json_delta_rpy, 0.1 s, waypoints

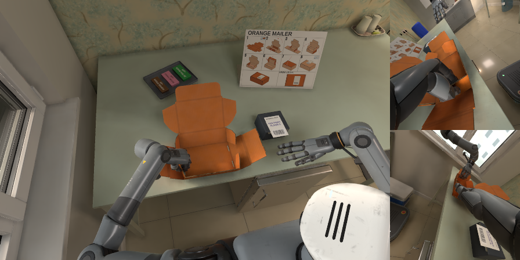R 363 -280 1121, 2 15 -99, 23 96 15, 27, tips 58 103 74, 33 140 100, 6 153 101, -22 144 97. L 458 196 1060, -2 -3 -100, -8 100 -3, 0, tips 17 -39 122, 24 -53 124, 6 -52 123, -13 -50 121. Base. Camera 78 243 1938, 53 -14 -84, -23 -97 2

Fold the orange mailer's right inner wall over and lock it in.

{"right": {"position": {"x": -1.3, "y": 0.8, "z": 0.3}, "rotation": {"roll": 0.1, "pitch": 0.0, "yaw": 0.0}, "grip": 0.27, "thumb": {"thumb_x": 0.9, "thumb_y": 0.2, "thumb_z": -0.2}, "index": {"index_x": 0.0, "index_y": -1.0, "index_z": 0.0}, "middle": {"middle_x": 0.0, "middle_y": -0.3, "middle_z": 0.3}, "ring": {"ring_x": -0.1, "ring_y": 0.0, "ring_z": 0.0}}, "left": {"position": {"x": 7.3, "y": -3.8, "z": -2.0}, "rotation": {"roll": 0.9, "pitch": 7.8, "yaw": -3.9}, "thumb": {"thumb_x": 4.8, "thumb_y": -30.6, "thumb_z": -15.9}, "index": {"index_x": -2.0, "index_y": 19.1, "index_z": -8.8}, "middle": {"middle_x": 0.0, "middle_y": 6.7, "middle_z": -3.2}, "ring": {"ring_x": 0.0, "ring_y": 3.7, "ring_z": -1.9}}}
